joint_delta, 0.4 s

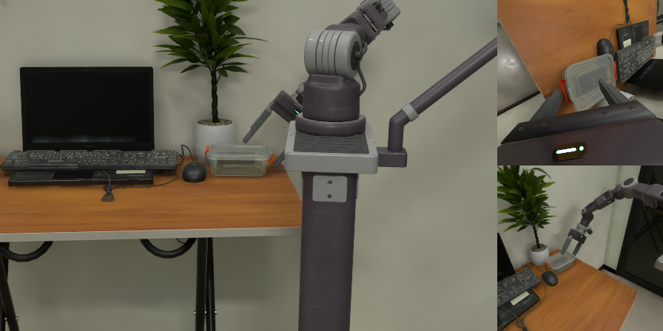R joints 21 78 51 77 -18 39 7, 590 154 56, -5 62 -79, -6 78 62, 85. Camera -1373 26 558, 96 8 -27, 9 -100 1

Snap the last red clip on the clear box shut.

R486503494501501485507500
